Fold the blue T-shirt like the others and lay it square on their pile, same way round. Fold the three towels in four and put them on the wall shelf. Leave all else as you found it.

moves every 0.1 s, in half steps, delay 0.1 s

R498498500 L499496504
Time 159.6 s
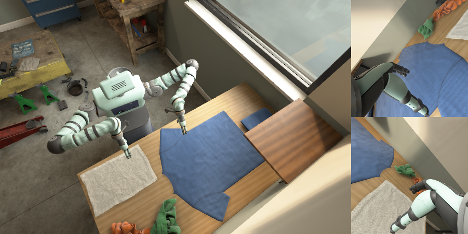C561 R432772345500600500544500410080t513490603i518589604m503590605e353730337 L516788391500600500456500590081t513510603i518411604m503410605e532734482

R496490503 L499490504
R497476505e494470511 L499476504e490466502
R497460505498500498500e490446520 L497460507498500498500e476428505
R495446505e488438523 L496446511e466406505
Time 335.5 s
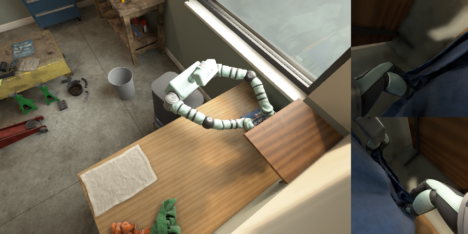C561 R673823385546583469568445453003t509527605i518542606m503544608e563791404 L715822408545583468432555547000t517469604i518456606m504461604e650776498

Rt510546471
hold
hold
R496498501 L498498500
R496492501 L498492500
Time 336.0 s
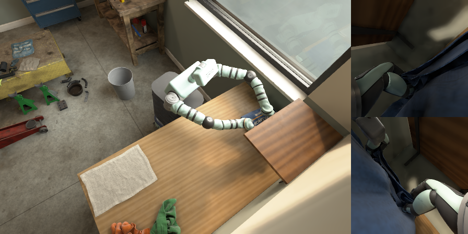C561 R673823384546583469568445453003t509527605i518542606m503544608e563791404 L715822408545583468432555548000t517469604i518456606m504461604e650776498

R496484501500500498500 L498484500500500498500
R496476501 L498478500
R496472501498500498500m503478486 L498474502498500498500
R494472501 L496472503
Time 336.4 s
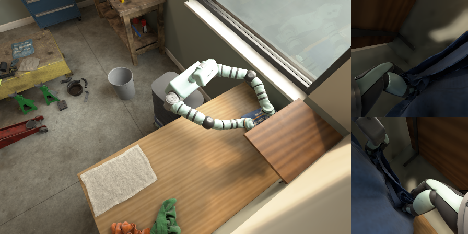C561 R674820384546583468568444452003t509527605i518542606m503544608e562790403 L715820408546583468432556547000t517469604i518456606m504461604e650774499

R494472499498500498500 L496472501500500498500
R494472499 L496472501499500496500
R494472501499500496500 L498474500
R494472501 L498472500
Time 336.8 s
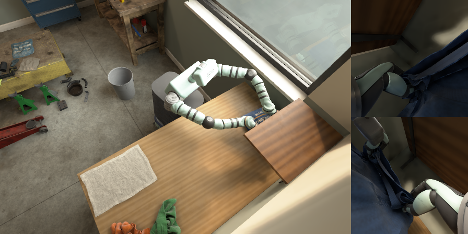C561 R673814384547582467568443453003t509527605i518542605m503545608e562787402 L715814408547582467433558547000t517469604i518456606m504462604e650772500

R494474499 L498472500498498498500
R497478496498498498500 L500478498497498496500
R502486489497498496500 L502488491499500496500
R505494483497500495500 L507494484497500496500
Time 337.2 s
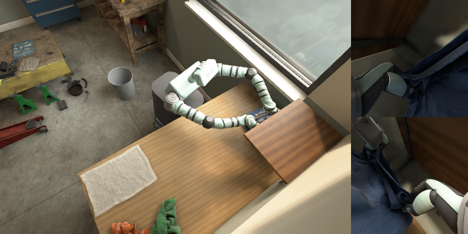C561 R674809384548581467567441454003t509527605i518542605m503545608e562785402 L716809408549581466433559546000t517469604i518456606m504462604e649770500

R506498480 L508496480497500496500
R503498485497500496500 L505498485497500496500
hold
R494496499 L496496499500500498500
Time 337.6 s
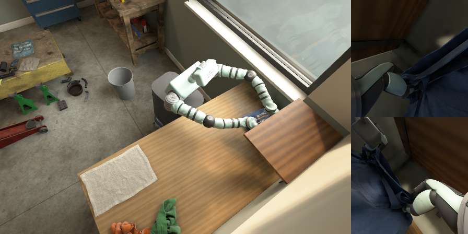C561 R676809380550579465565439455003t509527605i518542605m503545608e563786404 L718809404550579465435561545000t517469604i518456606m504462604e648772496

hold
hold
hold
hold
R493498504 L496496503
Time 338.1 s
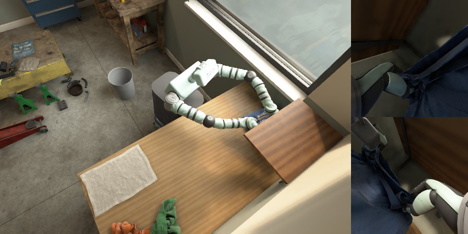C561 R676809380551579465565438455003t509527605i518542605m503545608e563786404 L718809403551579465435562545000t517469604i518456606m504462604e648772495

hold
hold
hold
R493504504502500502500 L495506505500500502500
R491512506503500504500i495470480 L491512508502500502500
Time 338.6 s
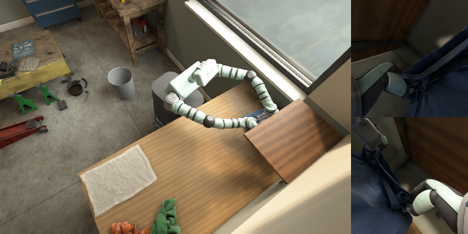C561 R676809380551579465565438455003t509527605i518542605m503545608e563786404 L718809404551579465435562545000t517469604i518456606m504462604e648772496

R489516506 L491514508503500504500
R489514506503500504500 L493514507503500504500
hold
R495500503
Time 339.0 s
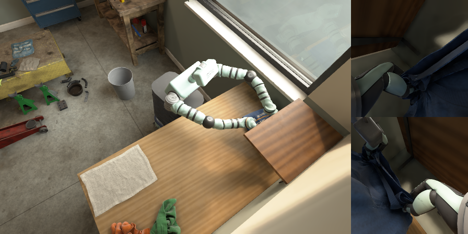C561 R675813381548581466566441454003t509527605i518542605m503545608e562787403 L717813405549581466434559546000t517469604i518456606m504462604e649773497

hold
hold
hold
B502499500
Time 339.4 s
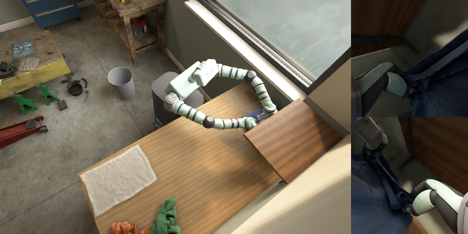C561 R675813381548581467567442454003t509527605i518542605m503545608e563787403 L717813405549581466434559546000t517469604i518456606m504462604e649773497

B511497500
L496498501 B523495500
B529493500
B526493500
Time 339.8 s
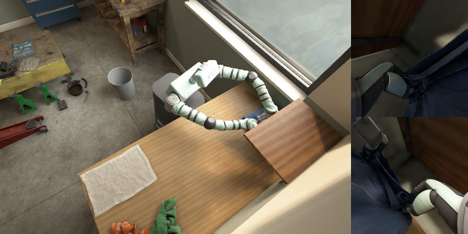C561 R677812378549581467566441454003t509527605i518542605m503545608e565787399 L719812402549580466434559546000t517469604i518456606m504462604e652773492

B516496500
hold
hold
hold
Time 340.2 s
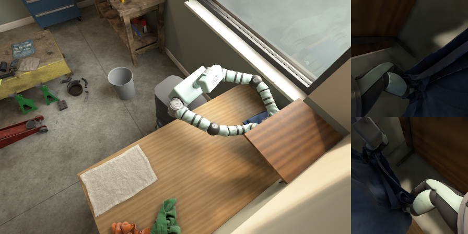C561 R682813370548581467567441454003t509527605i518542605m503545608e569787392 L724813394549581467434559546000t517469604i518456606m504462604e656772486

hold
R498506492
hold
hold
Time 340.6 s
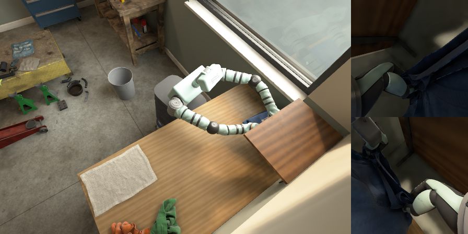C561 R681814370548581467567442454003t509527605i518542605m503545608e569787393 L724814394548581467434559546000t517469604i518456606m504462604e655773486

hold
hold
L496496501
hold
